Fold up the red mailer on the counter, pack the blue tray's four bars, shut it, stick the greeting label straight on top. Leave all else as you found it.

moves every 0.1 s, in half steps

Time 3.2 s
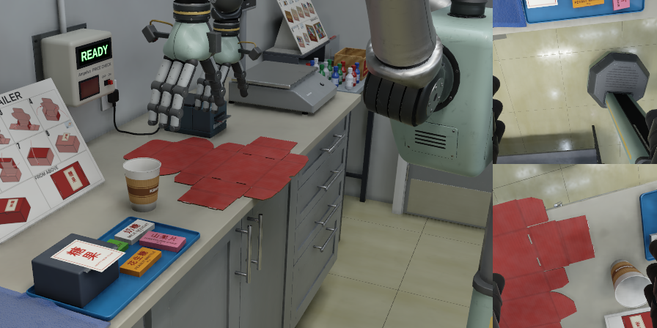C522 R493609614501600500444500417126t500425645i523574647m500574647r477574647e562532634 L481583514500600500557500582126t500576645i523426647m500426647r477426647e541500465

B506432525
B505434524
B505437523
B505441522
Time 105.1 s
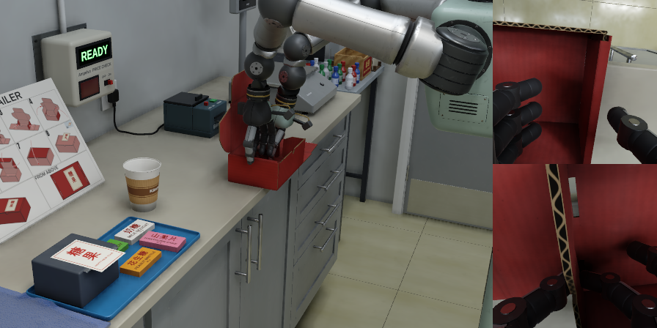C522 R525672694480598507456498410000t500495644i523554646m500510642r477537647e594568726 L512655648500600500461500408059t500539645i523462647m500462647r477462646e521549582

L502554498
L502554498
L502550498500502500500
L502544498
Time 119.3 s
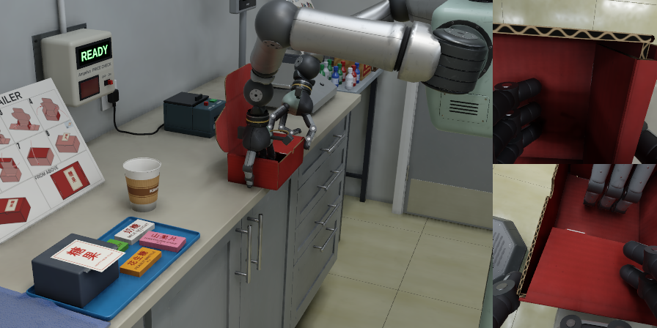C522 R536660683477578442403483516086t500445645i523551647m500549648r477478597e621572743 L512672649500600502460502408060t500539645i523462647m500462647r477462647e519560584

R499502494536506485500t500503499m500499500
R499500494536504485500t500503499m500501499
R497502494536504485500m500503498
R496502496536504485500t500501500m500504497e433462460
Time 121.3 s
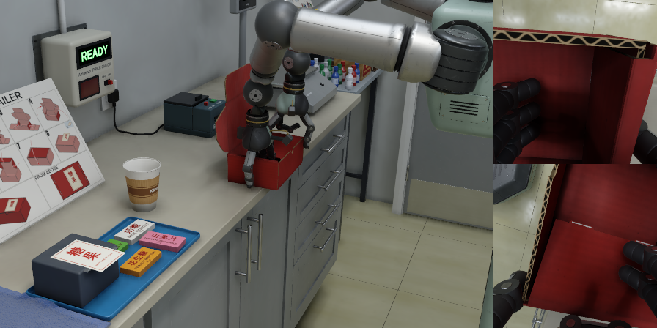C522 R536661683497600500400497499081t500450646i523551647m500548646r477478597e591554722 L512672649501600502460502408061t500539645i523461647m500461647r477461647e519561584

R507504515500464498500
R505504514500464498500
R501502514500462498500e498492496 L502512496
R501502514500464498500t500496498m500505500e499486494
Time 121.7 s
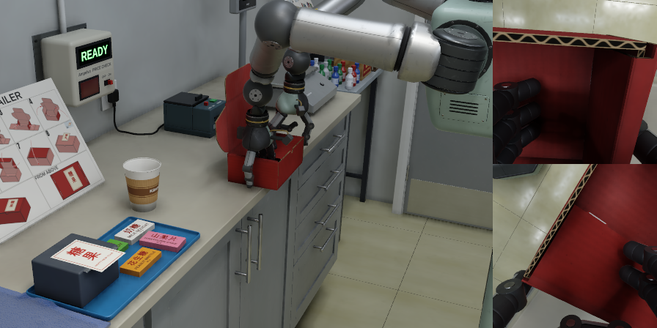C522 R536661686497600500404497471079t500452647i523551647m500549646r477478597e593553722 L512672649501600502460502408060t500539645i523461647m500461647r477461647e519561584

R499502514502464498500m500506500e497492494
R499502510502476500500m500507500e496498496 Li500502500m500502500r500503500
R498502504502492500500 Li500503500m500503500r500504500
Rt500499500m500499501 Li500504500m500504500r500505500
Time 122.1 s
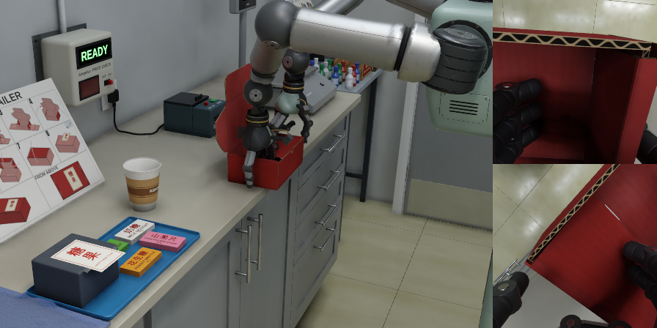C522 R536662688497600500409498458090t500448645i523551647m500556646r477478597e593551722 L512672649501600502460502408059t500539645i523462646m500463646r477462646e519561584

R500500498m500494501 Lr500504500
Rm500489501 L503514492
Rm500487501 Li500500501m500500501r500501501
R500500500500498500500m500487501
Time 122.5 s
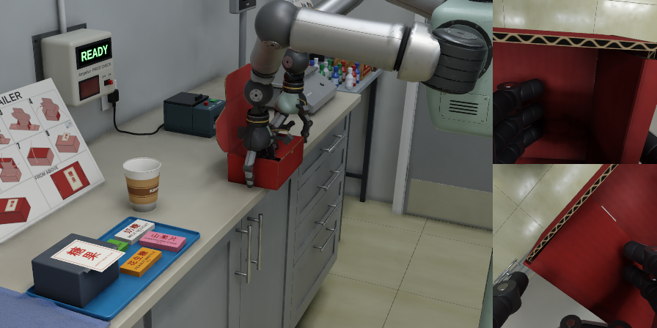C522 R536662688497600500409498458087t500447645i523551647m500552647r477478597e592551722 L512672650501600502460502408057t500539645i523464646m500464646r477464646e519561585

R502500504502490500500m500488500
R503502508506480501500
R499504510508474503500m500494499
R495504510511470507500m500497499
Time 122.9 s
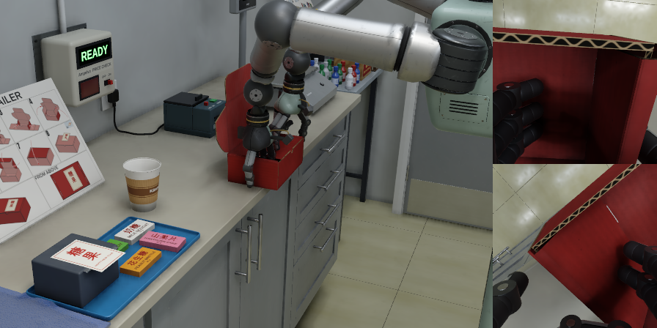C522 R536662689495600503416498446082t500447645i523551647m500547647r477478597e592550721 L512672649501600502460502408058t500539645i523463647m500463647r477463647e519561584

R495504508513468509500m500501499
R495504508515468509500m500505500
R493502505519472508500m500507500
R492502501521472508500e485512489
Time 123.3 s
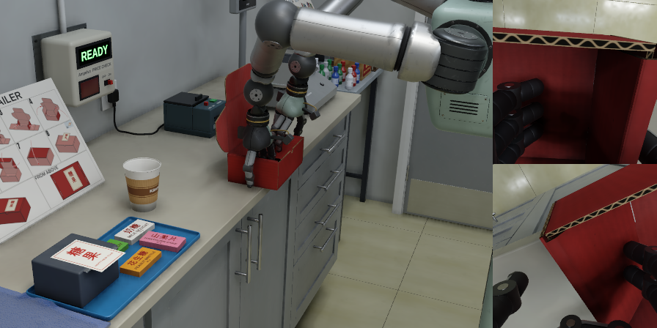C522 R534662692485598514433500426088t500447645i523551647m500553646r477478597e592548720 L512672649501600502460502408058t500539645i523464647m500464647r477463647e519561584

R490504499521474508500m500504501e486524495
R492504499523474508500i500499500m500500501e483524490
R492502497526476506500i500498500m500497501
R492502495528478507500i500497499m500496500
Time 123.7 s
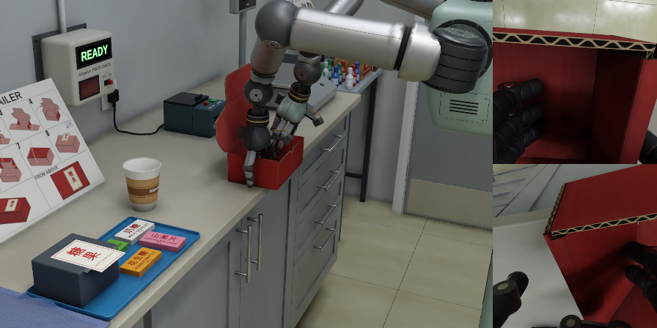C522 R532663692476593527448511415088t500447645i523551646m500553647r477478597e589551718 L512672650501600502460502408058t500539645i523464647m500464647r477464647e519561584

R495504491530480505500i500497500
R495504489532482505500i500497500
R493504487534482505500i500498501m500499500
R495502487530484503500i500499502
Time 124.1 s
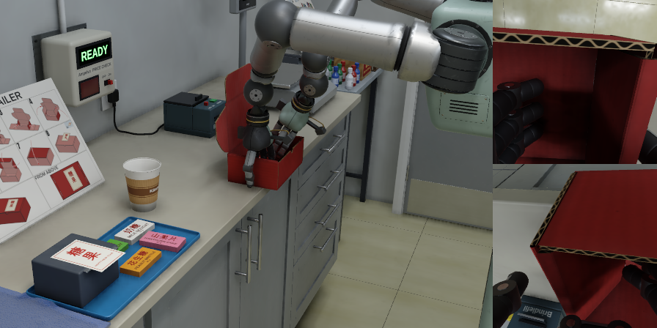C522 R530663690468585541459527413086t500447645i523549646m500551647r477478597e580552707 L512672649501600502460502408058t500539645i523464647m500464647r477463647e519561584

R499502492520490502500i500500502
Ri500502501
R500500500i500502500
Ri500502499
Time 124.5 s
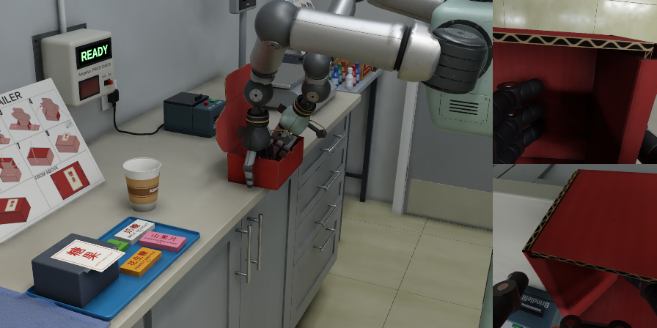C522 R530663689466581547463534414086t500447645i523551648m500551647r477478597e577553702 L512672649501600502460502408058t500539645i523463647m500463647r477463647e519561584

Rt500512500i500502499m500492500
Rt500520500m500487500
Rt500520500m500487500
Rt500525495i500498500m500487499
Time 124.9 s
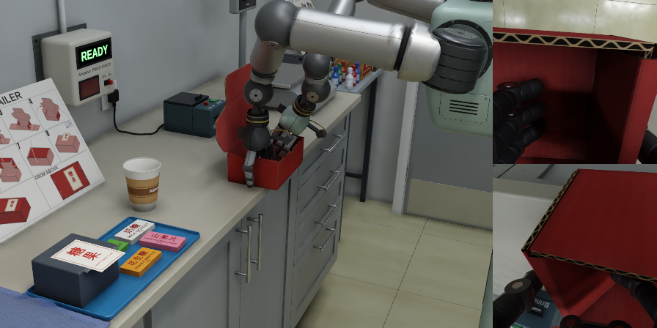C522 R530663689466581547463534414060t500462645i523553646m500540647r477478597e577553702 L512672649501600502460502408058t500539645i523464647m500464647r477463647e519561584

Rt500523494i500487500m500487498
Rt500521494m500487498
Rt500517495m500487498
Rt500515495i500493500m500488497
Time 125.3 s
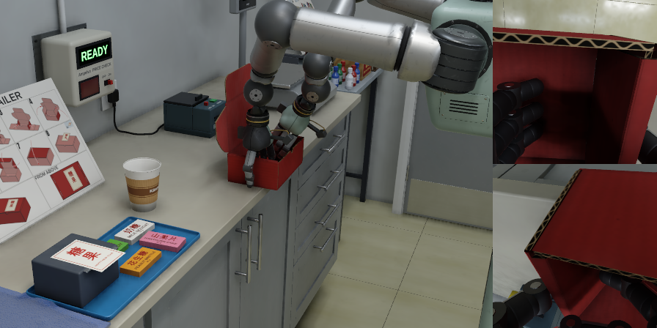C522 R530663690466581547462534414028t500484641i523542646m500529645r477478597e577553702 L512672649501600502460502408058t500539645i523464647m500464647r477463647e519561584

Rt500515496i500495500m500488497
Rt500514496i500496500m500488497
Rt500514496m500488496
Rt500515495m500488496
hold
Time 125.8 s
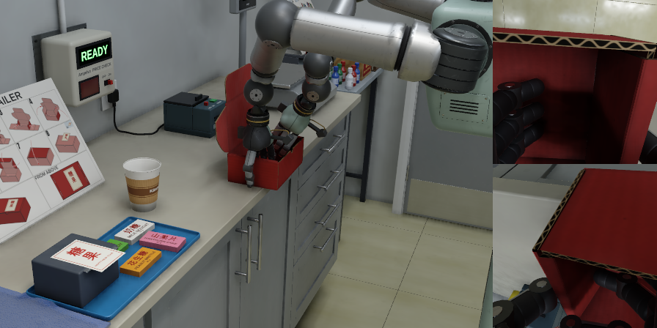C522 R530663690466581547462534414020t500487642i523537647m500525644r477478597e577552702 L512672650501600502460502408057t500539645i523464647m500464647r477464647e519561584

hold
R499508494
R499512494
R499512494
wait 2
Rt500515495i500492501m500495502
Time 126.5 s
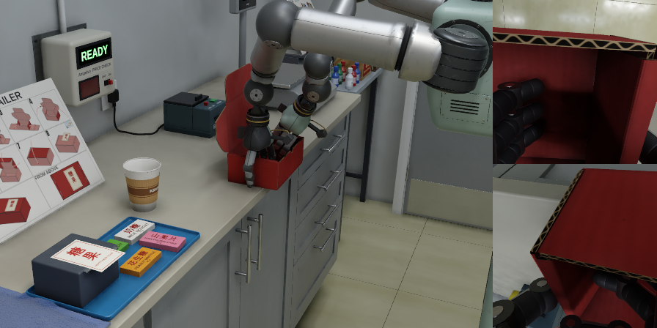C522 R530663690465581547462534414019t500487643i523537647m500524643r477478597e577553702 L512672650501600502460502408058t500539645i523464647m500464647r477464647e519561585

Ri500487498
Rt500516494i500487497
Ri500487498m500494500
Ri500487497
Rm500494500
hold
Rm500494500
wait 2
Ri500495502m500493501
Rt500518493m500492500
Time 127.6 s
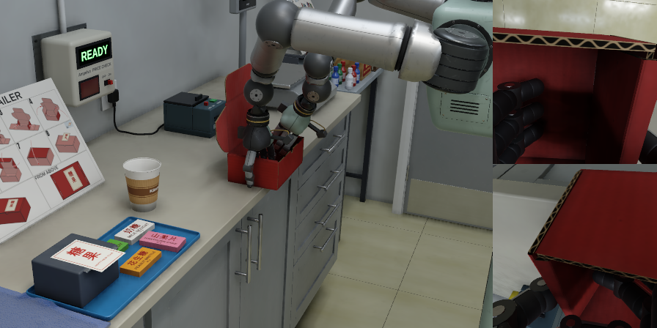C522 R530663690465581547462533414020t500486644i523532647m500524647r477478597e577553702 L512672649501600502460502408058t500539645i523464647m500464647r477464647e519561584

hold
Ri500494500
hold
Ri500493499
hold
hold
hold
Rt500519491i500490499m500491499
Ri500491500m500490498
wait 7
Rt500519492i500489499m500491499
Rt500519491i500490499m500489498
hold
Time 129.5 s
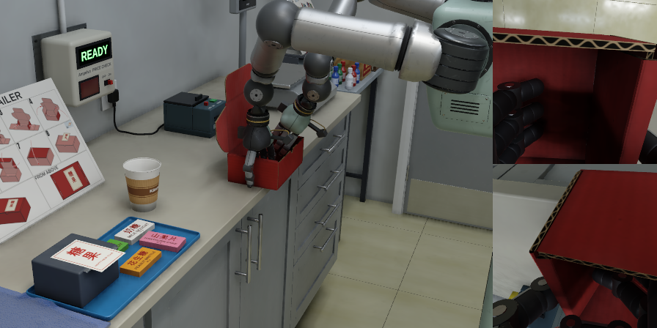C522 R530663690465581546462533414020t500486645i523532649m500523648r477478597e578553703 L512672649501600502460502408058t500539645i523464647m500464647r477464647e519561585

Rm500490498
hold
hold
hold
hold
hold
Ri500490499
Rm500489497
hold
hold
Rm500489498
hold
hold
hold
hold
Rm500490498
Rm500489497
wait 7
Rt500489500i500511500m500509500
Rt500490498i500512500
Ri500513500m500509500
Rt500492499i500513499m500510500
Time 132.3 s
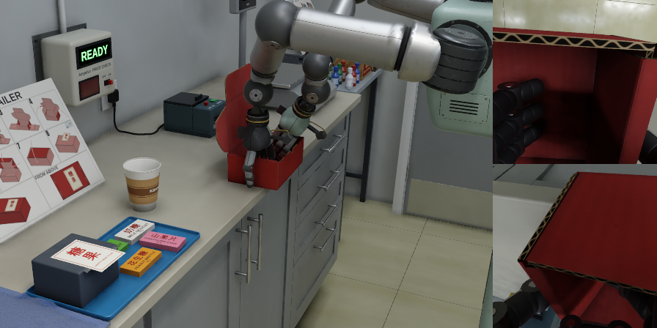C522 R530665690466582547463534414035t500478643i523542649m500531648r477478597e577554702 L512672649501600502460503408058t500539645i523464647m500464647r477464647e519561584

Rt500498501 Li500497500m500497500r500498500
Rt500501501i500502500m500502500 Li500496500m500496500r500497500
Rt500502501i500491501m500496500 L501512492i500496500m500495500r500496500
Rt500502501i500488500m500494500 Li500496500
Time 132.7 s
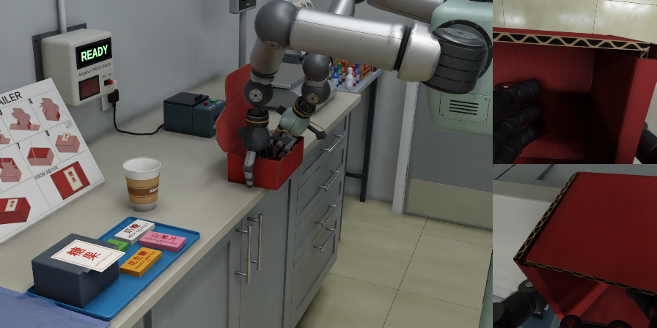C522 R530665690466581547463534414041t500477644i523548648m500536648r477478597e577553702 L512672649501600502460502408060t500539645i523461646m500461646r477461646e519561584

Ri500487500 L503514494r500499500
Ri500487499m500497500 Li500499501m500499501r500501501
Ri500488499
Ri500490499
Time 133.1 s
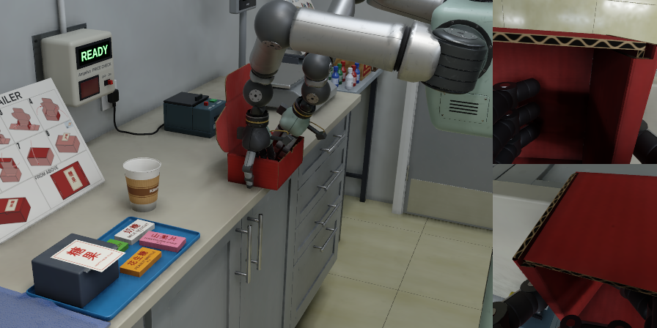C522 R530665689466581547463534414036t500478645i523536648m500531648r477478597e577553702 L512672649501600502460502408061t500539645i523461646m500461646r477461646e519561584

Ri500495500
Rt500506500i500497499m500494499
Rt500517496i500501499m500491500
Rt500521491i500493498m500487497
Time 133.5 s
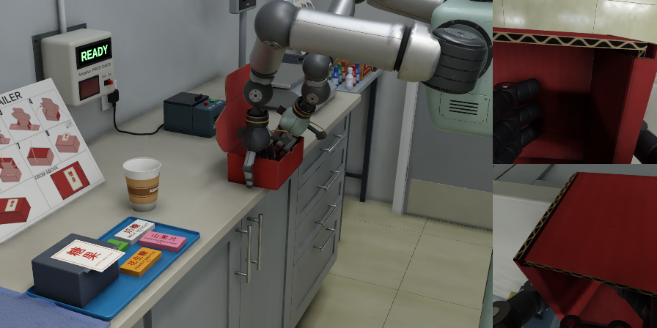C522 R530665690466581547462534414026t500482645i523535648m500526647r477478597e577554702 L512672649501600502460502408060t500539645i523461646m500461646r477461646e519561584

Rt500522488i500490500m500487496
Rt500522487m500487496
Rt500522487i500492500m500487497
hold
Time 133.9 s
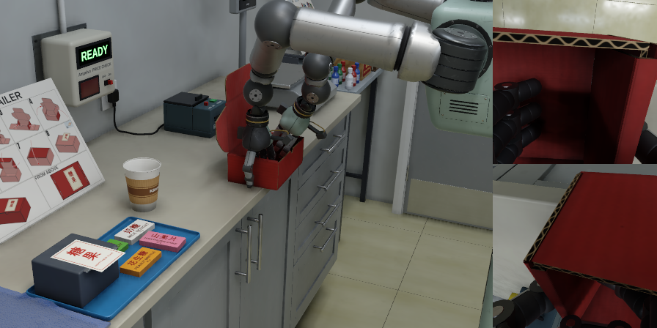C522 R530665690466582547462534414021t500487643i523534648m500526647r477478597e577553702 L512672649501600502460502408060t500539645i523462646m500462646r477462646e519561584

hold
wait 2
Rt500513497i500489499m500494501
Rt500515495i500491500m500492500
hold
